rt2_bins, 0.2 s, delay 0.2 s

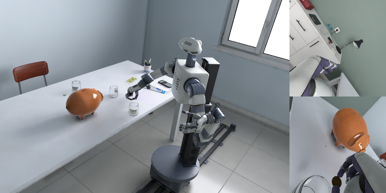R 457 -104 122, 16 1 -99, 99 7 16, 10, tips 18 29 107, 18 63 108, 6 45 63, -10 43 56, -22 42 51. L 272 538 370, 93 -38 3, -38 -91 19, 96, tips 15 12 123, 21 -106 124, 4 -106 125, -13 -107 122, -28 -104 102. Base. Camera 778 1592 1119, -22 -85 -48, -98 19 10

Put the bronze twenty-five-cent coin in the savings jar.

0 122 132 120 127 138 130 255 128 128 128 128 128 128 128 128 128 128 128 128 128 128 128 128 128 128 128 128 128 0 128 128 128 128 128 128 128 128 128 128 128 128 128 128 128 128 128 128
